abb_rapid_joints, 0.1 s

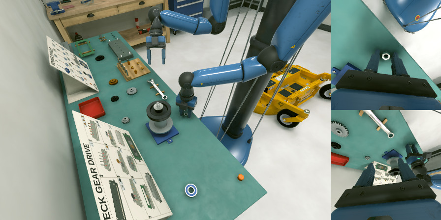R joints 26 -9 118 35 -101 -72, 415 -242 214, 33 47 -82, -82 57 0, 64. L joints -35 6 74 0 -79 70, 391 1 13, 0 0 -100, -57 82 0, 34. Torso joints 845. Base. Camera 722 446 673, -29 -60 -75, -86 50 -7
T_ROB_R: MoveAbsJ [26.4,-8.7,118.4,35.1,-101.5,-71.8], vmax, fine, tool0;
T_ROB_R: g_MoveTo 64.0;
T_ROB_L: MoveAbsJ [-34.8,5.7,73.6,-0.1,-79.4,69.6], vmax, fine, tool0;
T_ROB_L: g_MoveTo 34.3;
Set_torso [845.0];
Set_base [0.0,0.0,0.0];

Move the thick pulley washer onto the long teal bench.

T_ROB_L: MoveAbsJ [-34.8,5.3,75.4,-0.1,-80.8,69.6], vmax, fine, tool0;
